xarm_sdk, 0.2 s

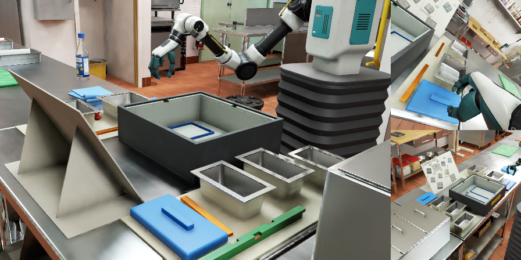R 537 -336 1051, -1 0 -100, 100 9 -1, 35, tips 15 22 124, 24 71 125, 6 72 125, -10 40 67, -21 39 60. Base. Camera 1099 1080 1395, -42 -84 -35, -90 44 4
arm.set_servo_cartesian([536.5, -336.1, 1050.6, -179.7, -0.1, 94.9])
arm.set_gripper_position(308)
arm.move_thumb(15.0, 21.6, 124.4)
arm.move_index(23.5, 70.5, 125.4)
arm.move_middle(5.9, 72.3, 125.5)
arm.move_ring(-10.2, 40.3, 66.6)
arm.move_little(-21.4, 39.0, 59.7)
base.move(0.0, 0.0, 0.0)

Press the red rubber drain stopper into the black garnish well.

arm.set_servo_cartesian([563.0, -332.6, 1043.6, -179.9, 0.3, 96.4])
arm.set_gripper_position(278)
arm.move_thumb(15.0, 24.6, 124.4)
arm.move_index(23.6, 69.4, 125.5)
arm.move_middle(5.9, 69.7, 125.5)
arm.move_ring(-10.2, 40.3, 66.3)
arm.move_little(-20.8, 38.6, 59.4)
